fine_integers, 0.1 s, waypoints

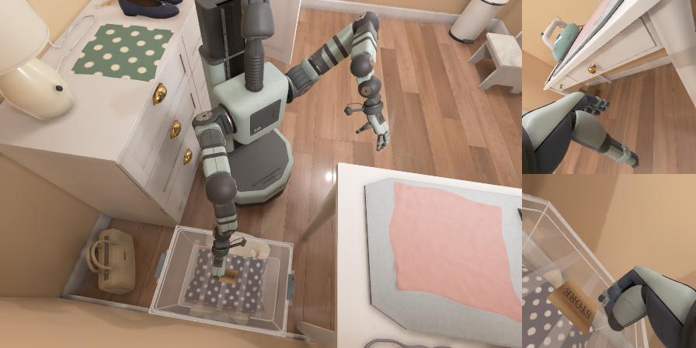R 464 -452 354, 14 -15 -98, 69 -70 20, 0, tips 18 37 68, 15 38 104, 5 36 63, -9 33 56. L 439 250 690, 1 0 -100, -100 -8 -1, 81, tips 13 10 103, 18 -89 104, 3 -89 105, -11 -90 102. Camera 615 -410 1419, -36 30 -89, 59 80 3
46410,-45235,35437,27309,11152,1110,0,1761,3676,6752,1492,3830,10393,494,3647,6259,-859,3345,5597,43908,24982,68994,-23070,21218,-144,8060,1261,1030,10332,1775,-8900,10427,337,-8949,10526,-1056,-9013,10209

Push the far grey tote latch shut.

42616,-48995,35310,28100,8838,867,0,1819,3729,6783,1486,3983,10449,488,3634,6283,-861,3345,5588,43885,25112,68985,-23079,21221,-154,8060,1260,1029,10331,1776,-8900,10427,337,-8949,10526,-1057,-9013,10209
